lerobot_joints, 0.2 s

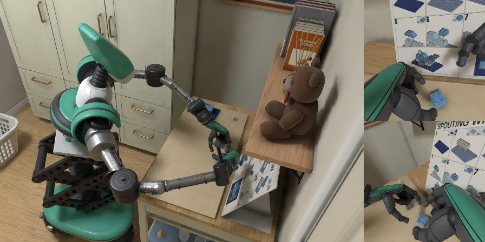R joints 88 76 -61 78 140 -66 -2, 596 -341 136, -16 80 -58, 98 21 1, 29, tips 15 16 124, 15 77 125, 6 44 74, -10 40 66, -22 39 59. L joints 108 -7 -86 63 58 -58 83, 626 -255 71, -4 -46 -89, -100 7 1, 36, tips 16 -11 124, 15 -82 125, 6 -43 75, -10 -40 66, -21 -39 60. Torso joints 94. Base. Camera 219 -1163 1057, 18 74 -65, 98 -20 5
{"right_j1.pos": 88.1, "right_j2.pos": 76.3, "right_j3.pos": -61.2, "right_j4.pos": 78.2, "right_j5.pos": 139.9, "right_j6.pos": -65.6, "right_j7.pos": -2.3, "right_grip.pos": 30, "right_thumb_x.pos": 15.5, "right_thumb_y.pos": 16.3, "right_thumb_z.pos": 124.1, "right_index_x.pos": 14.9, "right_index_y.pos": 77.0, "right_index_z.pos": 125.4, "right_middle_x.pos": 6.1, "right_middle_y.pos": 43.6, "right_middle_z.pos": 74.0, "right_ring_x.pos": -9.8, "right_ring_y.pos": 39.9, "right_ring_z.pos": 66.1, "right_little_x.pos": -21.7, "right_little_y.pos": 39.2, "right_little_z.pos": 59.2, "left_j1.pos": 108.5, "left_j2.pos": -7.4, "left_j3.pos": -85.7, "left_j4.pos": 63.2, "left_j5.pos": 58.5, "left_j6.pos": -57.7, "left_j7.pos": 83.4, "left_grip.pos": 38, "left_thumb_x.pos": 15.5, "left_thumb_y.pos": -11.4, "left_thumb_z.pos": 123.8, "left_index_x.pos": 15.1, "left_index_y.pos": -81.6, "left_index_z.pos": 125.1, "left_middle_x.pos": 6.4, "left_middle_y.pos": -43.4, "left_middle_z.pos": 74.6, "left_ring_x.pos": -9.7, "left_ring_y.pos": -40.0, "left_ring_z.pos": 66.0, "left_little_x.pos": -21.0, "left_little_y.pos": -39.0, "left_little_z.pos": 59.5, "t1.pos": 93.7, "forward.pos": 0.0, "left.pos": 0.0, "turn_left.pos": 0.0}

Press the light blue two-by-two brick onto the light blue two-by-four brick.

{"right_j1.pos": 88.1, "right_j2.pos": 76.2, "right_j3.pos": -61.2, "right_j4.pos": 78.2, "right_j5.pos": 139.8, "right_j6.pos": -65.6, "right_j7.pos": -2.3, "right_grip.pos": 30, "right_thumb_x.pos": 15.7, "right_thumb_y.pos": 16.1, "right_thumb_z.pos": 124.1, "right_index_x.pos": 14.8, "right_index_y.pos": 76.8, "right_index_z.pos": 125.4, "right_middle_x.pos": 5.9, "right_middle_y.pos": 43.6, "right_middle_z.pos": 73.6, "right_ring_x.pos": -9.9, "right_ring_y.pos": 40.0, "right_ring_z.pos": 66.3, "right_little_x.pos": -21.5, "right_little_y.pos": 39.2, "right_little_z.pos": 59.2, "left_j1.pos": 108.3, "left_j2.pos": -7.6, "left_j3.pos": -85.8, "left_j4.pos": 62.9, "left_j5.pos": 58.3, "left_j6.pos": -57.5, "left_j7.pos": 83.3, "left_grip.pos": 34, "left_thumb_x.pos": 15.5, "left_thumb_y.pos": -14.4, "left_thumb_z.pos": 123.8, "left_index_x.pos": 15.1, "left_index_y.pos": -78.6, "left_index_z.pos": 125.1, "left_middle_x.pos": 6.4, "left_middle_y.pos": -43.4, "left_middle_z.pos": 74.7, "left_ring_x.pos": -9.8, "left_ring_y.pos": -40.1, "left_ring_z.pos": 66.2, "left_little_x.pos": -21.0, "left_little_y.pos": -39.7, "left_little_z.pos": 58.7, "t1.pos": 93.7, "forward.pos": 0.0, "left.pos": -0.1, "turn_left.pos": 0.0}
